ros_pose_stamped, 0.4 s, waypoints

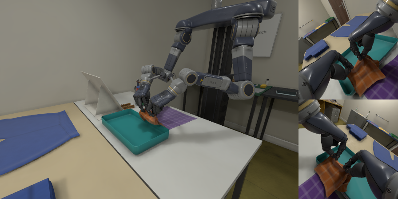R 542 12 116, -4 24 -97, 89 45 8, 0, tips 12 45 124, 25 50 126, 9 60 124, -10 42 56, -22 42 51. L 534 81 115, 2 -24 -97, -97 24 -8, 0, tips 13 -47 121, 25 -51 126, 7 -59 122, -10 -43 56, -22 -42 51. Base. Camera 901 588 399, -52 -79 -32, -84 55 0
right_pose: {position: {x: 0.5418, y: 0.0119, z: 0.1164}, orientation: {x: -0.515, y: -0.848, z: -0.094, w: 0.078}}
right_gripper: {position: 0.0000}
right_thumb: {thumb_x: 0.0116, thumb_y: 0.0452, thumb_z: 0.1241}
right_index: {index_x: 0.0248, index_y: 0.0496, index_z: 0.1255}
right_middle: {middle_x: 0.0093, middle_y: 0.0602, middle_z: 0.1237}
right_ring: {ring_x: -0.0104, ring_y: 0.0425, ring_z: 0.0559}
right_little: {little_x: -0.0219, little_y: 0.0417, little_z: 0.0512}
left_pose: {position: {x: 0.5336, y: 0.0808, z: 0.1154}, orientation: {x: 0.609, y: -0.784, z: 0.102, w: 0.065}}
left_gripper: {position: 0.0000}
left_thumb: {thumb_x: 0.0133, thumb_y: -0.0470, thumb_z: 0.1210}
left_index: {index_x: 0.0255, index_y: -0.0506, index_z: 0.1258}
left_middle: {middle_x: 0.0069, middle_y: -0.0588, middle_z: 0.1219}
left_ring: {ring_x: -0.0099, ring_y: -0.0433, ring_z: 0.0558}
left_little: {little_x: -0.0219, little_y: -0.0418, little_z: 0.0510}
base: {forward: 0.0000, left: 0.0000, turn_left: 0.000}

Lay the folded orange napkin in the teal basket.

right_pose: {position: {x: 0.6150, y: 0.0195, z: 0.0642}, orientation: {x: -0.515, y: -0.849, z: -0.106, w: 0.061}}
right_thumb: {thumb_x: 0.0216, thumb_y: 0.0883, thumb_z: 0.0965}
right_index: {index_x: 0.0156, index_y: 0.0257, index_z: 0.1129}
right_middle: {middle_x: 0.0055, middle_y: 0.0423, middle_z: 0.1145}
right_ring: {ring_x: -0.0102, ring_y: 0.0423, ring_z: 0.0561}
right_little: {little_x: -0.0215, little_y: 0.0417, little_z: 0.0512}
left_pose: {position: {x: 0.6080, y: 0.0899, z: 0.0647}, orientation: {x: 0.606, y: -0.786, z: 0.114, w: 0.047}}
left_thumb: {thumb_x: 0.0207, thumb_y: -0.0789, thumb_z: 0.0998}
left_index: {index_x: 0.0150, index_y: -0.0254, index_z: 0.1124}
left_middle: {middle_x: 0.0057, middle_y: -0.0465, middle_z: 0.1163}
left_ring: {ring_x: -0.0100, ring_y: -0.0436, ring_z: 0.0556}
left_little: {little_x: -0.0212, little_y: -0.0410, little_z: 0.0513}
base: {forward: 0.0000, left: -0.0001, turn_left: 0.000}
